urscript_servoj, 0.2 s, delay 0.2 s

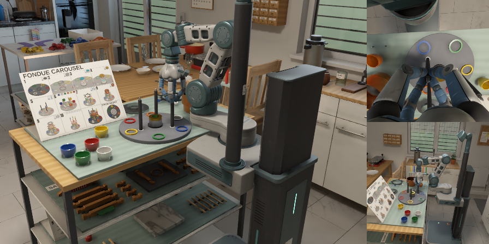R joints -13 5 -32 139 0 73 -34, 395 61 165, 0 0 -100, 74 67 0, 10, tips 0 -14 157, 14 0 157, 0 14 157, -14 0 157. Torso joints 588. Base. Camera -762 990 673, 70 -60 -39, -65 -76 1
servoj([-0.2239, 0.0900, -0.5660, 2.4317, -0.0065, 1.2753, -0.5997])
rq_move(240)
set_thumb([0.000, -0.014, 0.157])
set_index([0.014, 0.000, 0.157])
set_middle([0.000, 0.014, 0.157])
set_ring([-0.014, 0.000, 0.157])
set_torso([0.588])
set_base([0.000, 0.000, 0.0000])

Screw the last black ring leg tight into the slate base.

servoj([-0.4018, 0.4289, -0.5338, 2.4108, -0.0068, 1.2627, 0.2359])
rq_move(255)
set_thumb([0.000, 0.004, 0.147])
set_index([-0.014, 0.000, 0.139])
set_middle([0.000, -0.014, 0.139])
set_ring([0.015, 0.000, 0.138])
set_base([0.000, 0.000, -0.0002])
